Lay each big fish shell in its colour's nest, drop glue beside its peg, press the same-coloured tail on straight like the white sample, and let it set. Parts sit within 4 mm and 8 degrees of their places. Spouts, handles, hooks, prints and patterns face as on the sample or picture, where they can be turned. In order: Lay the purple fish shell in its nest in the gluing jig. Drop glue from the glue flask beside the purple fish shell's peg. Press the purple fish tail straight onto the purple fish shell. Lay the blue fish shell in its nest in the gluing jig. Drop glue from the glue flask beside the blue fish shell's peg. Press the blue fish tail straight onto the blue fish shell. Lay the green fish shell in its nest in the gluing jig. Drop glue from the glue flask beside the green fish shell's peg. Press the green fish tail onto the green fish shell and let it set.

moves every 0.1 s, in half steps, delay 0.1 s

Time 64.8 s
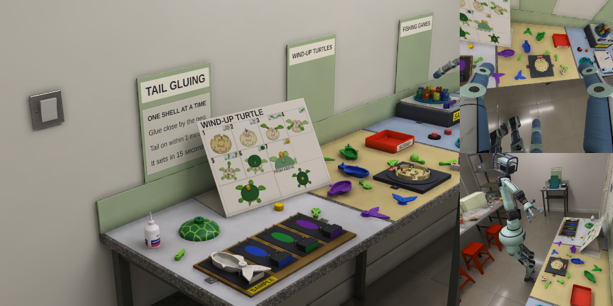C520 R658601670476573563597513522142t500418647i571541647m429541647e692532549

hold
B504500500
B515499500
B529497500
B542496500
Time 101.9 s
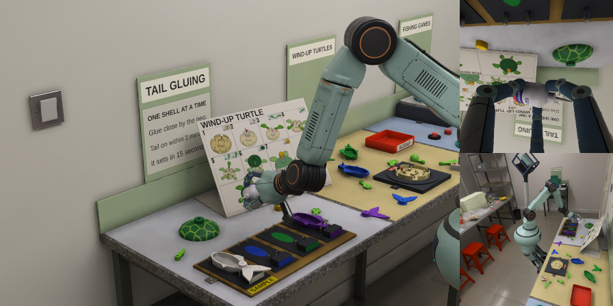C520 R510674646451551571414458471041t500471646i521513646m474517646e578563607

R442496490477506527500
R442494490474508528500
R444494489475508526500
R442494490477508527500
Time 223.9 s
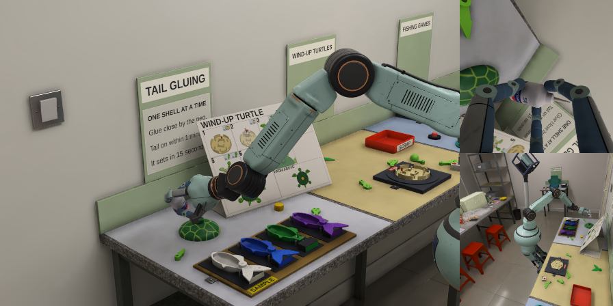C520 R459672635428545553468411531040t500470646i520512646m474515646e565583606

R462514499470510519500
R462516499472510518500
R464522499472512518500
R466528497472512518500
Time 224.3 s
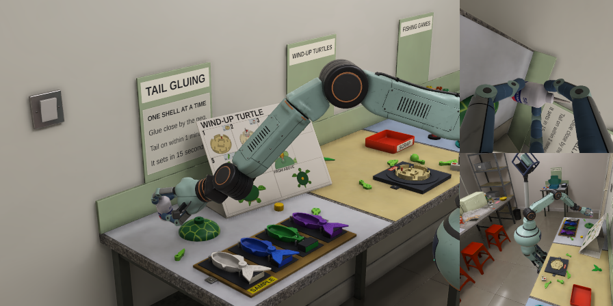C520 R450675635426545549484416552040t500470646i520512646m474515646e562591607

R470532498476510516500
R476536498480508514500
R484542497487506510500
R491544498492502506500
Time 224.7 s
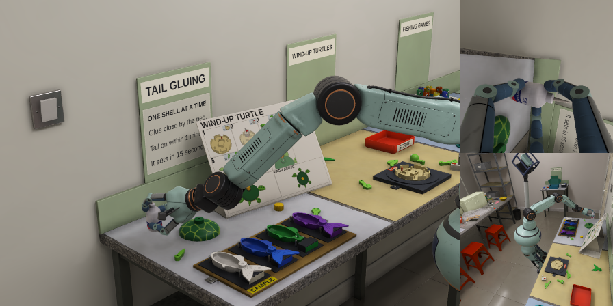C520 R444683634424545547498426567040t500470646i520512646m474515646e559601607

R496536499495500503500
R497522500
R500510500
hold
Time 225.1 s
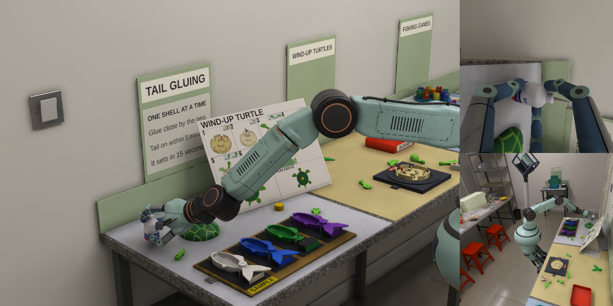C520 R443689634424545546499428569040t500470646i520512646m474515646e558606607

hold
hold
R500502500
R500504500
R500508500
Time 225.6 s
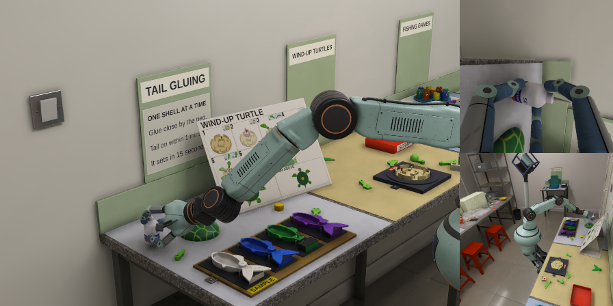C520 R443690634424545546499428569040t500470646i520512646m474515646e558606607

R500508500
R500508500
R500506500
R500506500
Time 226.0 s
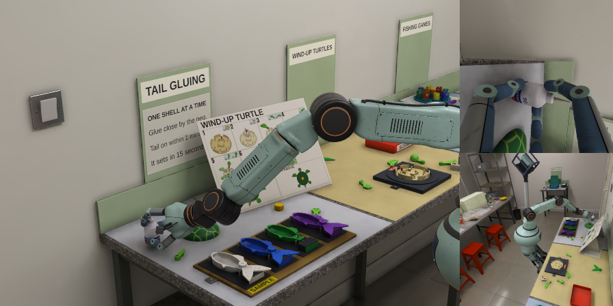C520 R443692634424545546499428569040t500470646i520512646m474515646e558608607

R500506500
R500506500
R500506500
R500508500
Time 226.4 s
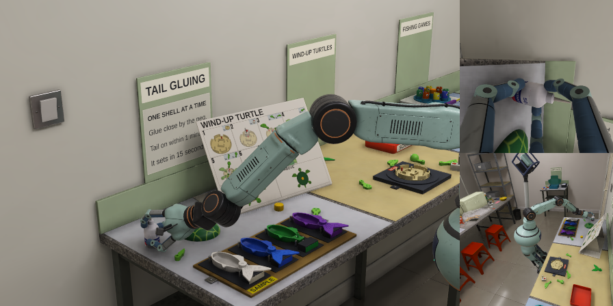C520 R443693634424545546499428569040t500470646i520512646m474516646e558609607

R500498500
hold
hold
hold
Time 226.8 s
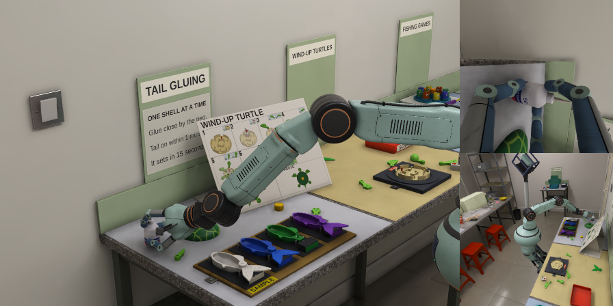C520 R443693634424545546499428569040t500470646i520512646m474516646e558608607

R500500500
hold
Rt500503499i498500499m504495498
Rt500499500i499500500m500500501
Rt500498500i502501500m498501500
Rt500496500i504502500m497502500
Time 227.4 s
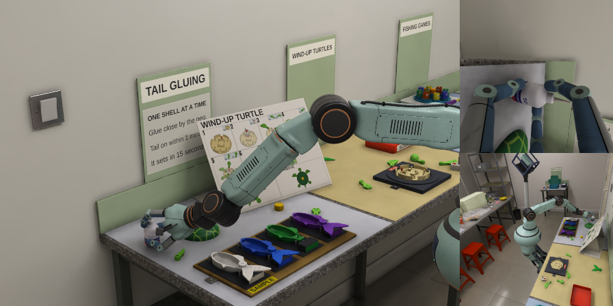C520 R443693634424545546499428569042t500469646i520512646m473517647e558609607

Rt500490500i513508500m491504499
Rt500488500i515508501m489505500
Rt500492500m493503500
Rt500497500
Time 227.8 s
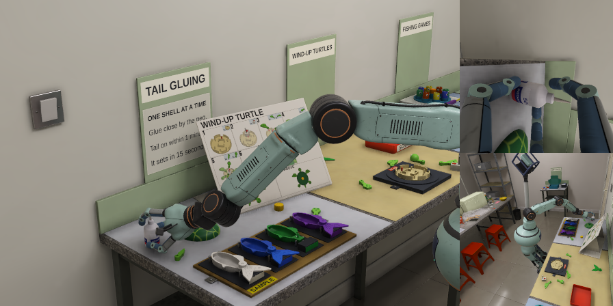C520 R443693634424545546499428569065t500458646i533519646m464521647e558609607

Ri503502500
hold
hold
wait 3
R504498498
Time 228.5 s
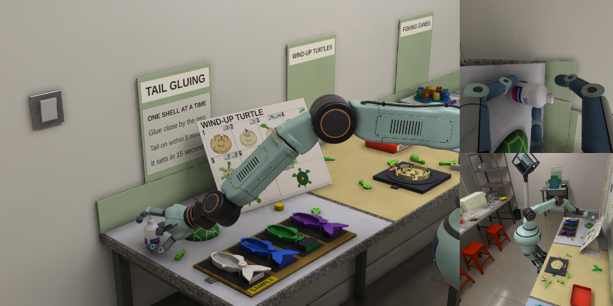C520 R443693634424545546499428569070t500457646i537521646m463521647e558609607

R511492493
R522480487
R532466480
R538454477
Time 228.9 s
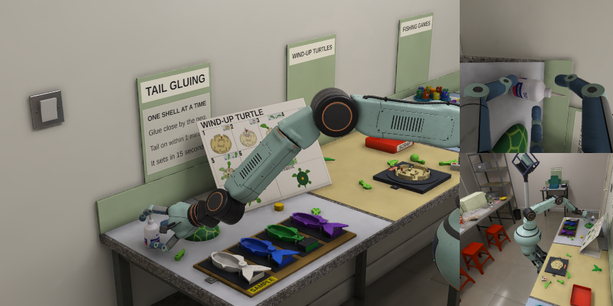C520 R448688632424545546499428569070t500457646i537522646m463521647e559601606

R539446476
R532450480500502497500
R526456485
R518468489
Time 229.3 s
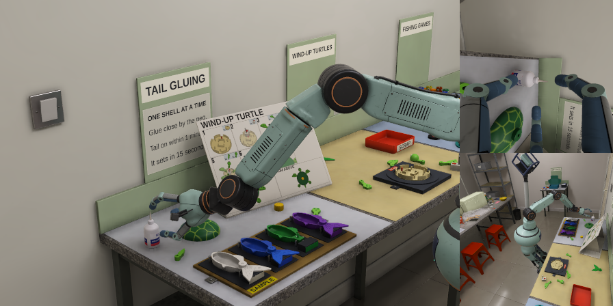C520 R455678627424546546499428569070t500457646i537522646m463521647e564587604

R511478493
R504488498
hold
R500500500
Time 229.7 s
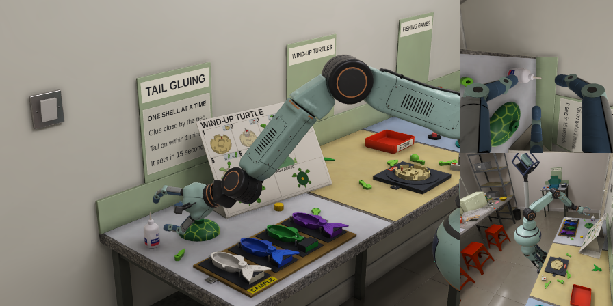C520 R457675626424546547499428569070t500457646i537522646m463521647e565584604

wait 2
Rt500498501i502501501m498501501
Rt500489503i510506503m490506503
Rt500477503i522512503m478512503
Rt500466499i528516499m472516499
Rt500475498i524514497m476514497
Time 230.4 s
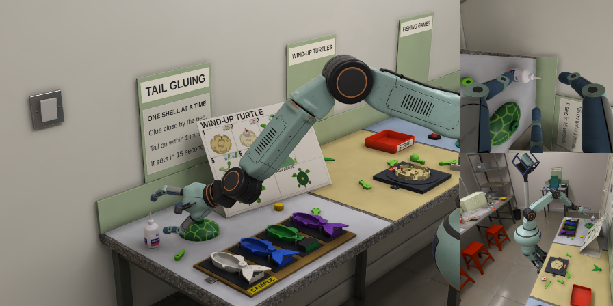C520 R457675626424546547499428569105t500440650i552530650m448530650e565584604

Rt500485497i514508497
Rt500493498
hold
Rt500499500
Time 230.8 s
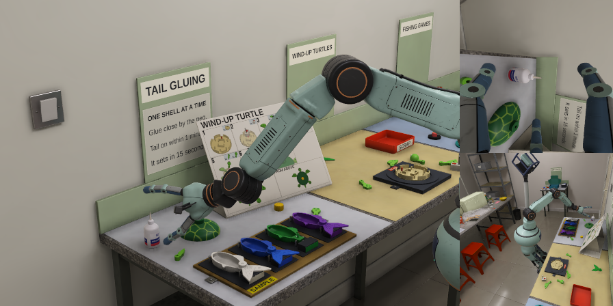C520 R457675626424546547499428569142t500418647i571541647m429541647e565584604

R505498504t500514501i490494500m510494500
R513496509498498496500t500514500
R533490520498494490500i491495499m509495499
R554484535499492483500t500506499i492495499m508495499
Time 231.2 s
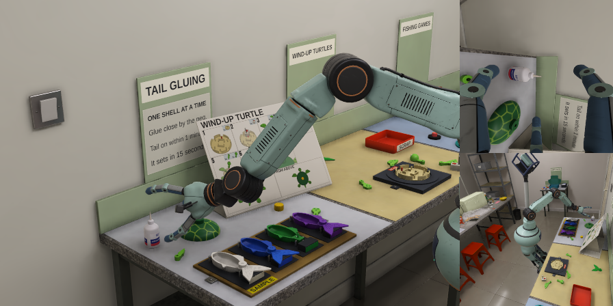C520 R459674627425548545496428570125t500430647i561535647m438536647e567580606

R572480545498490477500t500505500i491495500m509495500
R584478553498488477500t500506500i490494500m510494500
R590476555499486476500t500506500i490494500m510494500
R592476555499486476500t500507500i490495500m510494500
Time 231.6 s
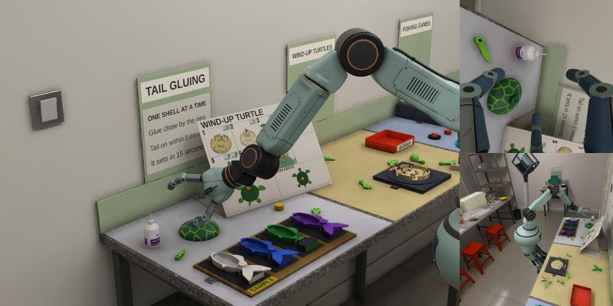C520 R475670637429559539480431569104t500437647i551529647m449529647e577564614

R592476552501486477500t500508500i490494500m510494500
R594476554505486478500t500508500i490494497m510494497
R594476554505486478500t500508500i490494493m510494493
R594476554507486480500t500508500i490494489m510494489
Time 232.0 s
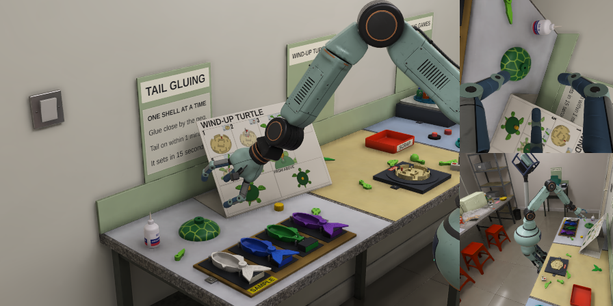C520 R496665649436570533461434565079t500446647i538522645m462522645e591551621

R589478552508486481500t500509499i489494489m511494489
R583480550507486482500t500512493i490494492m510494492
R572484545507488485500t500512490i491495497m510495497
R558488539508492488500t500512488i494497499m506497499
